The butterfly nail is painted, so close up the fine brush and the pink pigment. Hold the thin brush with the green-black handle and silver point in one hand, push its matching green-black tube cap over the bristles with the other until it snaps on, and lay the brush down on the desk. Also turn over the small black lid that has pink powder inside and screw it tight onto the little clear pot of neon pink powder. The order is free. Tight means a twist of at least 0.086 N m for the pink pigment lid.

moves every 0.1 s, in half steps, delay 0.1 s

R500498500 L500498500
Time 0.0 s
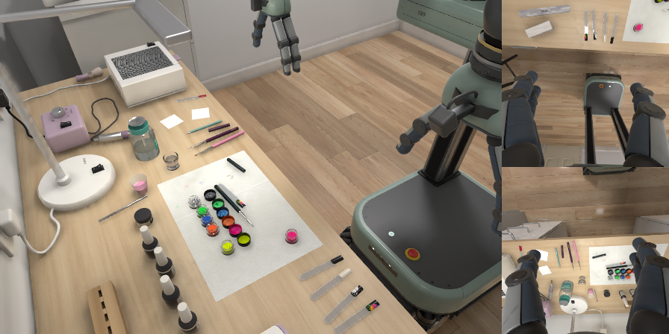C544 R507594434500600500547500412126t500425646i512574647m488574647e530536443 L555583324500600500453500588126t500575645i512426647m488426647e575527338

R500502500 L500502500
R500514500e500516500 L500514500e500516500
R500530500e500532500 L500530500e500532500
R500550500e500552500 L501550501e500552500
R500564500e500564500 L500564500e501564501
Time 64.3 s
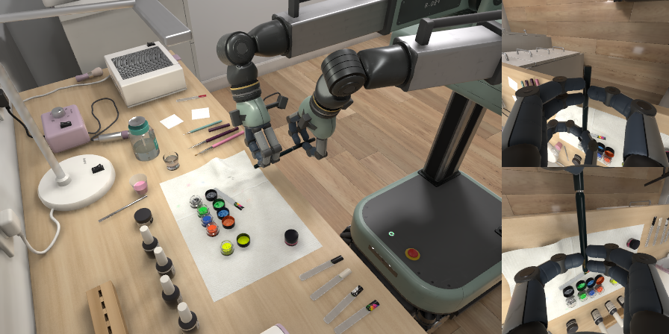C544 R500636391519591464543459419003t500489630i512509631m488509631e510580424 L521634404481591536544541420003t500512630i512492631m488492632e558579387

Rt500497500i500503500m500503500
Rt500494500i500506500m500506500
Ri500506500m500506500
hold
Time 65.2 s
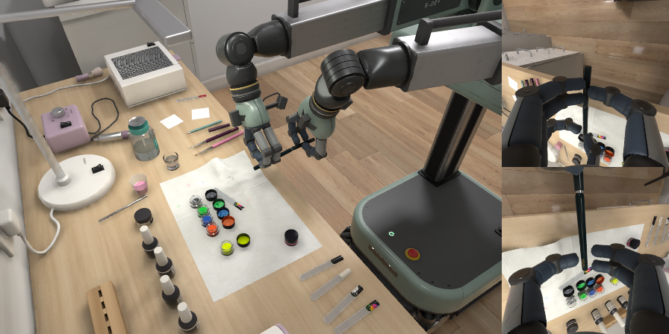C544 R499636390519591464543459419016t500483630i512515631m488516631e510580424 L521634404480591536544541420003t500512630i512492631m488492632e558579387

hold
hold
hold
hold
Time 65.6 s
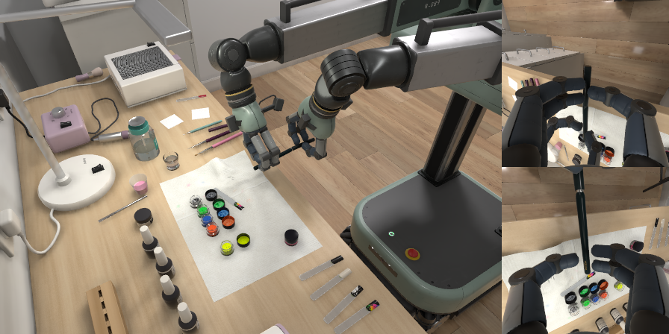C544 R499638391526591468540460417016t500483630i512515631m488516631e506582421 L521634404480591536544541420003t500512630i512492631m488492632e558579387

R503500497500496500500
R504500496499494501500
hold
Rt500506500i500495500m500495500
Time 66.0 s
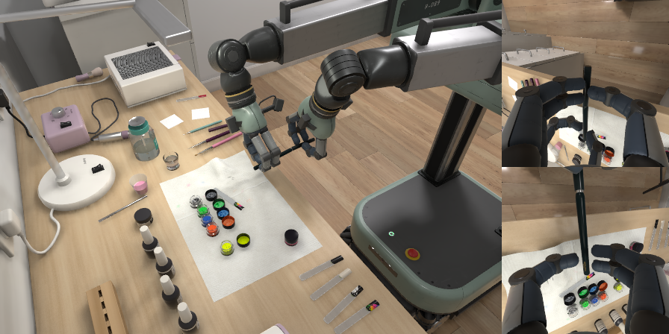C544 R500638390526591468541460418016t500483630i512515631m488516631e506582421 L521634404480591536544541420003t500512630i512492631m488492632e558579387

R501498499500498500500
Rt500506500i500495500m500495500
Rt500504500i500495500m500494500
Rt500501498i500498499m500497498
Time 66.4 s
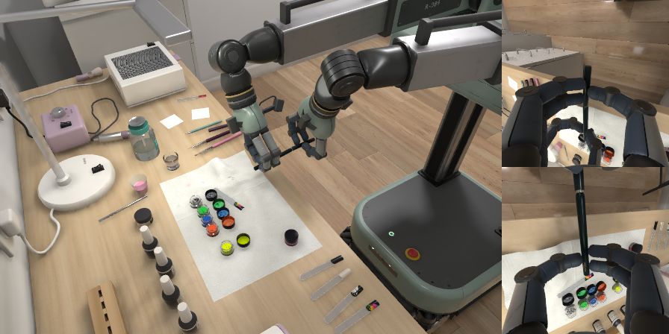C544 R500638390526591468542460419006t500488630i512511631m488512631e506582421 L521634404480591536544541420003t500512630i512492631m488492632e558579387

Rt500507494i500494496m500493495
R500498500t500512490i500490493m500490493
Rt500514490i500489493m500489493
Ri500489494m500489494
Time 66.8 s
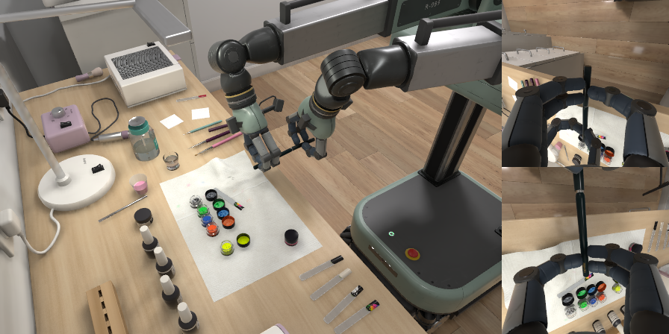C544 R500638390526591469542460419004t500489628i512510630m488510630e506582421 L521634404480591536544541420003t500512630i512492631m488492632e558579387

Rt500513492
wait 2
R500494503496502507500
R500490503492506514500
R500490503492506514500 L497498497
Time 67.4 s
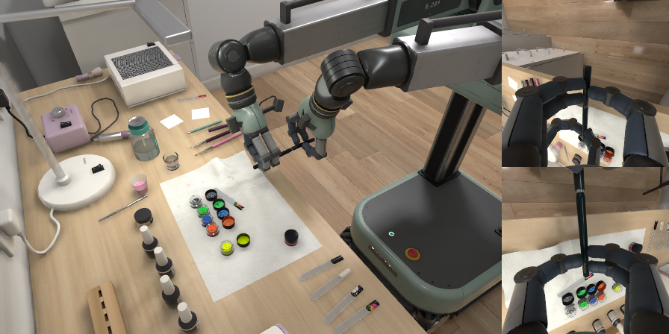C544 R500638390525591468543460419003t500489628i512509630m488510630e506582421 L521634404480591536544541420003t500512630i512492631m488492632e558579387

L494498497
R499496501497502506500 L491498494
L487498493
R501498501 L486498492500500500500
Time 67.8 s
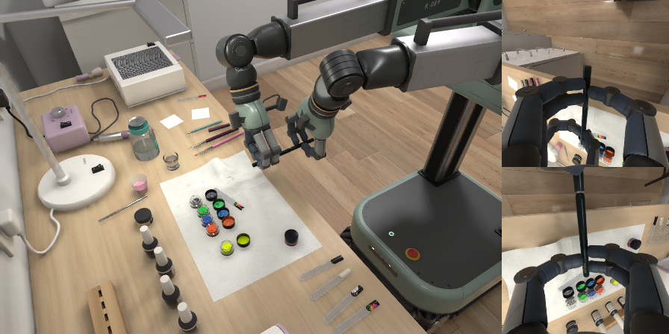C544 R499637390519591464543459419003t500489628i512509630m488510630e510581423 L521634403481591536544541420003t500512630i512492631m488492632e557579386

L486498492
L487498490
hold
hold
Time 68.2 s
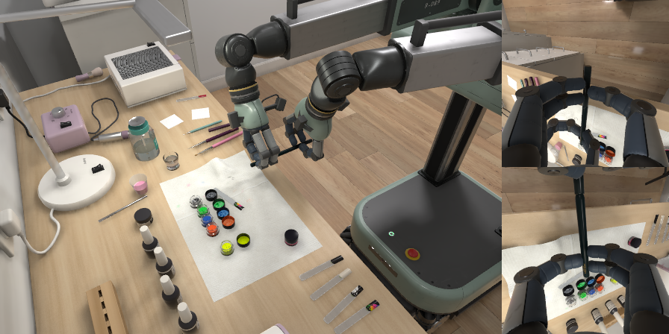C544 R499637390518591464543460419003t500489628i512509630m488510630e510580423 L520635403481591536544541420003t500512630i512492631m488492632e556579386

hold
L497498497
L503498500
L507498501
L510498504
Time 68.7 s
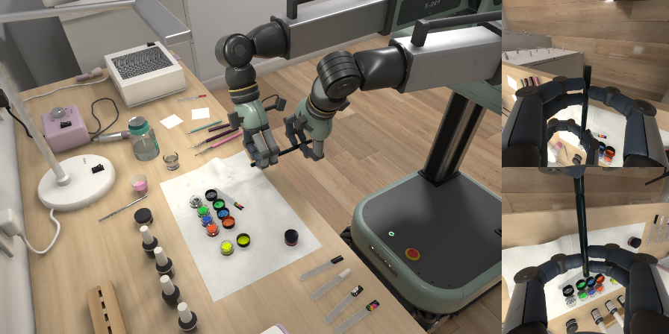C544 R499637390519591464543459419003t500489628i512509630m488510630e510581423 L520635403481591536544541420003t500512630i512492631m488492632e556579386

hold
hold
hold
hold
L503498500
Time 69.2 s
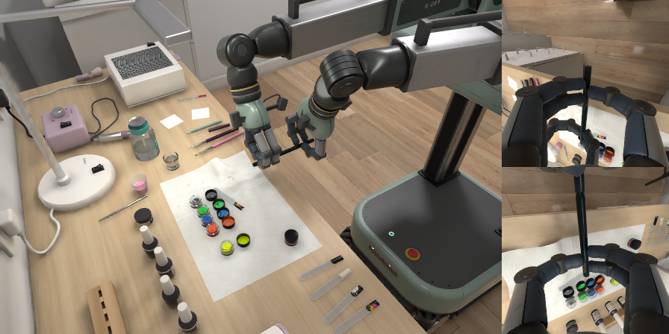C544 R499637390519591464543460419003t500489628i512509630m488510630e510581423 L521635403481591536544541420003t500512630i512492631m488492632e557579386

L504498501
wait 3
Rt500511494m500490495 Lt500488492i500511493m500510494
Rt500509496i500491496m500491496 Lt500496497i500504498m500504498
Rt500507497i500493496m500493497 Lt500501500i500499500m500499500
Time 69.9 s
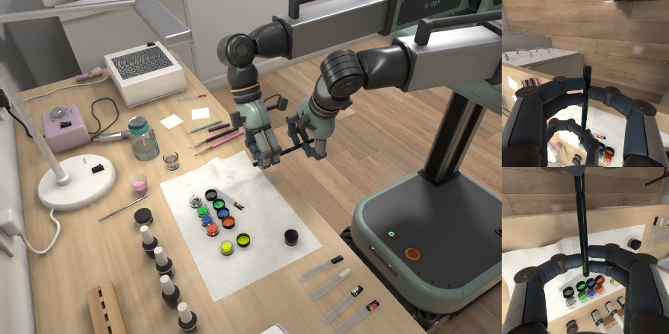C544 R500637390519591464543460419003t500489629i512509630m488510630e511581424 L521635404481591536544541420003t500512631i512492631m488492632e558579387

Rt500506497i500494497m500494497 Lt500503500i500497500m500497500
Rt500506497 Lt500506500i500494500m500494500
Rt500505497i500495497m500495497 Lt500509500i500489500m500489500
Lt500506499m500491499
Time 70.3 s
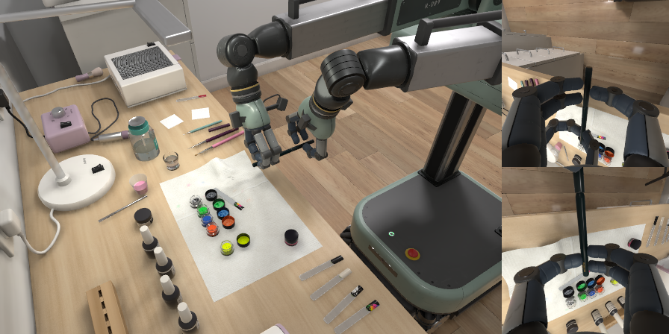C544 R499637390519591464543460419004t500489629i512509630m488510630e510581423 L521635404481591536544541420008t500514630i512489631m488489632e558579387

Rm500496498 Li500494499
Rt500505498i500496498 Lm500498499
hold
Rt500504498 L500496500
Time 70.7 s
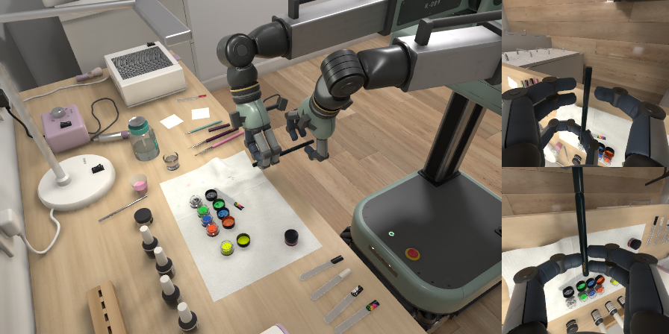C544 R499637390519591464543460419005t500488630i512509630m488510630e510581423 L521635404481591536544541420022t500520629i512481630m488481631e558579387

Rt500505497 L503488497
L504478493
L506470489
L510464482t500505500i500495500m500494500
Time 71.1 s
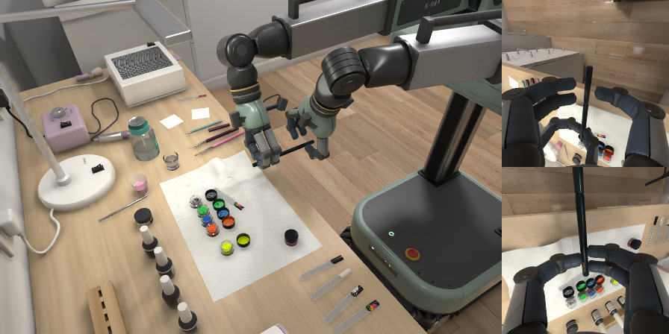C544 R499637390519591464543460419005t500488630i512509630m488510630e510581423 L522633403481591536544541420022t500520629i512481630m488481631e558578386

L524452459t500511501i500490500m500489500
L539440432
L550432409
R500498500501504499500 L557432393i500497500
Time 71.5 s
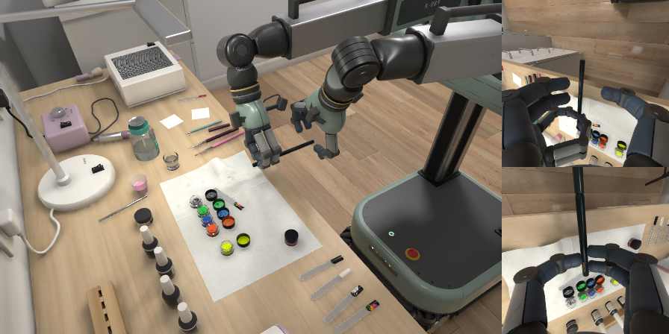C544 R499637390519591464543460419005t500488630i512509630m488510630e510581423 L525626396481591536544541420041t500530630i512472630m488472631e560573382

R491498497510522496500 L560438388
R483498497521546493500 L562446382t500500499
R474496495528564491500 L564452380
R472496495532576490500 L562458385
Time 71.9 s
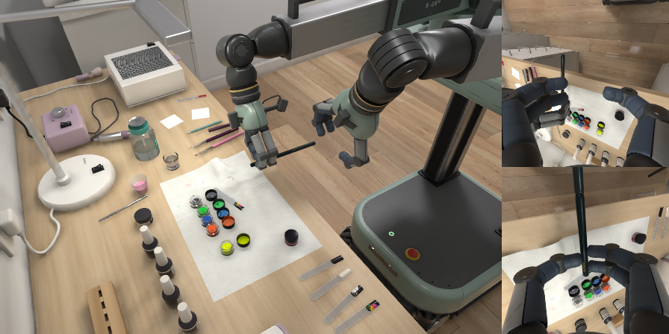C544 R498637390517593467531464412005t500488630i512509630m488510630e510580422 L534617379480591536544541420044t500531630i512470630m488470631e568565369

R469498495531580491500 L547468415
R470500496530582493500
R473506496530582495500
R476512496528582497500
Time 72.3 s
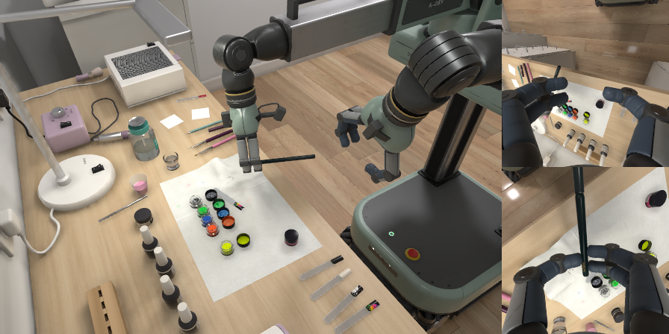C544 R494637390511597476496477403005t500488630i512509630m488510630e509578416 L541612367480591536544541420044t500531629i512470630m488470631e574561357

R483520495528582500500
R489526497527584501500
R494528497525584503500
R499530499526584505500
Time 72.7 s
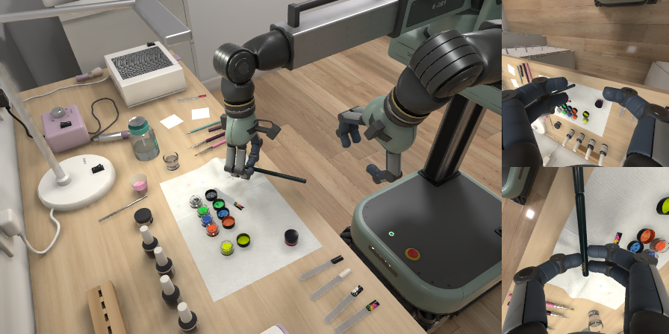C544 R490640389503599490449493414005t500488630i512509630m488510630e509579410 L541612366481591536544541420044t500531629i512470630m488470631e575560356

R500536497523580508500
R501540499521574510500
R501536499516554507500
R500528500
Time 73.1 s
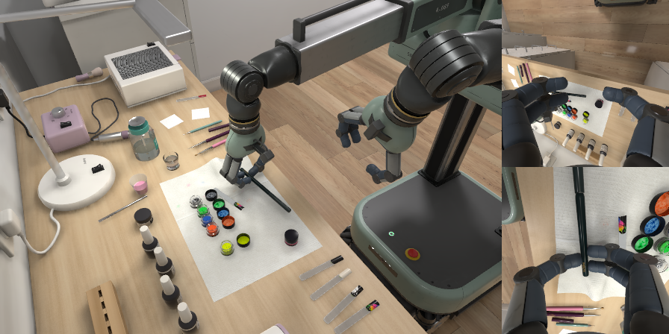C544 R490646389498600502419499442005t500488630i512509630m488510630e512583403 L541612366481591536544541420044t500531629i512470630m488470631e575560356

R501522499
R501518499
R501512499
R500506500
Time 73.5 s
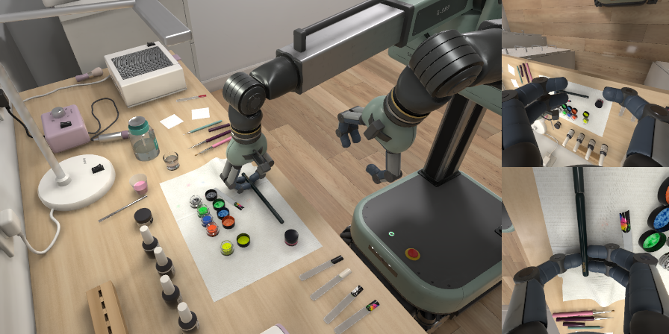C544 R490650389497600505414500450005t500488630i512509630m488510630e512587401 L541612366481591536544541420044t500531629i512470630m488470631e575560356

hold
hold
hold
Ri500497498m500497498
Rt500500498i500501499m500501499
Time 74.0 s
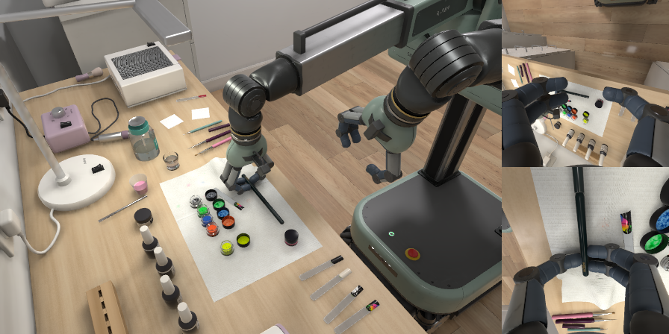C544 R490651389497600505414500450005t500488630i512509630m488510630e512588401 L541612366481591536544541420044t500531629i512470630m488470631e575560356

Rt500495500i500506500m500505500
Rt500494500i500507500m500507500
Rt500494501i500506501
Rt500497500
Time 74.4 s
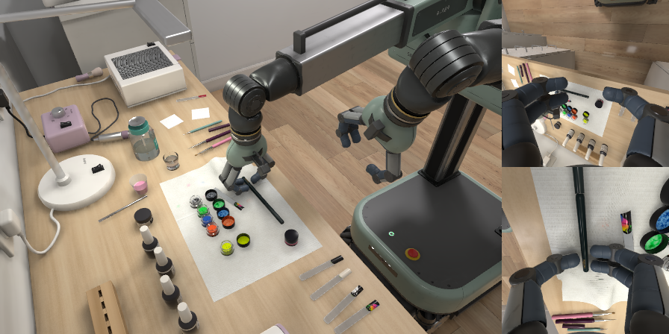C544 R490651389497600505414500450015t500483629i512515630m488515630e512588401 L541612366481591536544541420044t500531629i512470630m488470631e575560356

Rt500499500
hold
hold
hold
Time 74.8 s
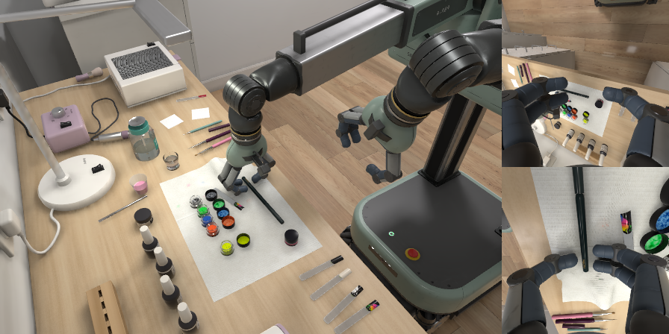C544 R490651389497600505414500450019t500481629i512517631m488517630e512588401 L541612366481591536544541420044t500531629i512470630m488470631e575560356

R501492501
R501482501
R501460501t500489501i500512500m500512500
R501432504t500487502i500513500m500513500
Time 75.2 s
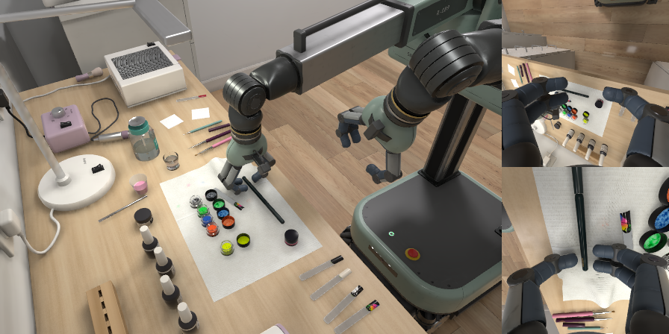C544 R490649389497600505414500450019t500481630i512517631m488518630e512588401 L541612366481591536544541420044t500531629i512470630m488470631e575560356

R509414523
R522408552m500505500
R533414583t500498500
R544422604t500499499
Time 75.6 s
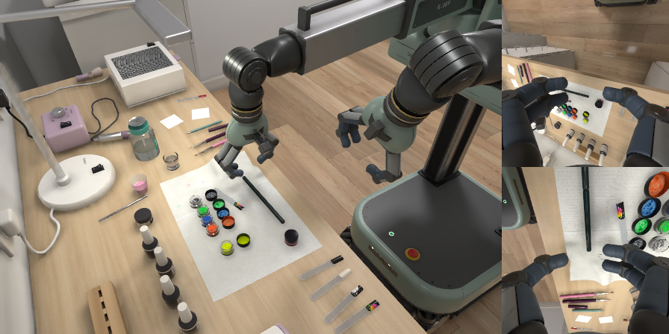C544 R491639392497600505414500450043t500469631i512529631m488530631e513578403 L541612366481591536544541420044t500531629i512470630m488470631e575560356

R539440594t500500498
R529460565
hold
hold
